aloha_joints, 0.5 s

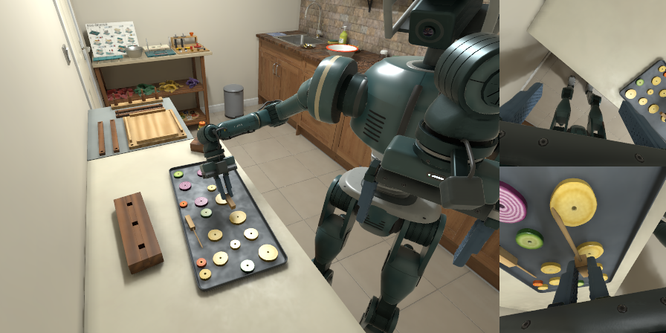R joints -35 45 38 107 -92 87 103, 279 -427 70, 22 52 -82, -92 40 1, 15. L joints 122 21 -100 80 -61 97 -122, 474 81 403, 0 0 -100, 0 -100 0, 110. Torso joints 494. Base. Camera 807 68 690, -65 -49 -57, -60 80 0
[2.134, 0.373, -1.749, 1.400, -1.063, 1.696, -2.127, 1.00, -0.613, 0.791, 0.665, 1.875, -1.600, 1.525, 1.792, 0.13, 0.494, 0.000, 0.000, 0.000]

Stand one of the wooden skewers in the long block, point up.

[2.135, 0.372, -1.748, 1.398, -1.062, 1.698, -2.128, 1.00, -0.310, 1.089, 0.356, 1.535, -1.582, 1.620, 1.450, 0.00, 0.493, 0.000, 0.000, 0.000]
